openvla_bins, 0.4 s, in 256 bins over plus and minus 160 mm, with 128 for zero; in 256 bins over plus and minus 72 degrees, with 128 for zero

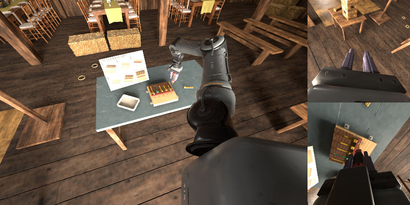R 172 -212 937, 0 60 80, 78 50 -37, 32. L -300 995 64, -71 9 70, 44 -72 54, 30. Head -80 53. Camera 820, 0 -60 -80

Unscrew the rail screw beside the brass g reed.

128 128 127 129 136 139 1 128 128 128 128 128 128 83 128 128
